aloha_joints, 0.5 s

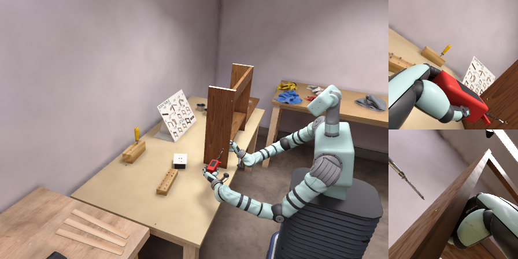R joints 45 30 -53 82 -69 -74 143, 650 -115 871, 100 3 -10, 10 1 100, 12, tips 12 24 104, 18 49 105, 0 50 105. L joints 35 10 17 83 100 -66 37, 626 156 875, 10 -99 -2, -99 -10 0, 37, tips 13 -16 105, 17 -67 106, 3 -65 106. Torso joints 172. Base. Camera 277 1358 1787, 32 -82 -47, -92 -38 4
[0.616, 0.178, 0.289, 1.445, 1.752, -1.158, 0.652, 0.46, 0.013, -0.016, 0.105, 0.017, -0.067, 0.106, 0.003, -0.065, 0.106, 0.794, 0.517, -0.924, 1.424, -1.202, -1.285, 2.490, 0.15, 0.012, 0.024, 0.104, 0.018, 0.049, 0.105, 0.000, 0.050, 0.105, 0.172, 0.000, 0.000, 0.000]

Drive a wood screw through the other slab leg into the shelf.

[0.615, 0.178, 0.289, 1.448, 1.753, -1.157, 0.653, 0.28, 0.014, -0.042, 0.097, 0.017, -0.064, 0.106, 0.003, -0.052, 0.103, 0.792, 0.520, -0.919, 1.435, -1.194, -1.281, 2.480, 0.00, 0.020, 0.069, 0.074, 0.015, 0.018, 0.086, 0.005, 0.032, 0.095, 0.173, 0.000, 0.000, 0.000]
